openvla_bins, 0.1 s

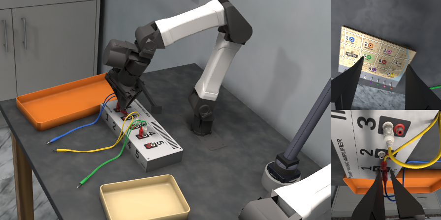R -122 -12 1418, -44 52 73, -60 44 -67, 17. L 153 361 879, -16 80 58, 58 55 -60, 75. Camera 1680, 13 -82 -56

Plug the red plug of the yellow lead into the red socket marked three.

129 128 129 127 136 138 67 128 128 128 128 128 128 255
